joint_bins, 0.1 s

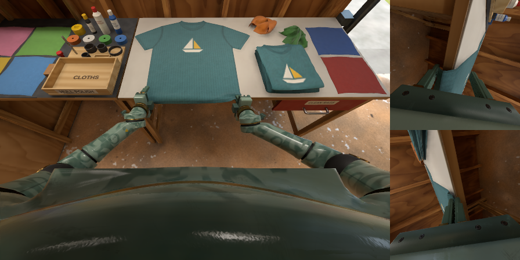R joints 25 36 -59 92 -19 -53 13, 539 -215 829, 90 0 -43, -43 1 -90, 3. L joints 18 30 -42 84 -25 -37 -3, 563 239 820, 91 -1 -41, 41 1 91, 72. Torso joints 387. Base. Head 0 66. Camera 109 0 1400, 41 0 -91, 0 -100 0

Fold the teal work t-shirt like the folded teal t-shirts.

128 128 128 128 128 128 128 4 126 130 128 132 130 126 127 167 128 128 128 128 128 128
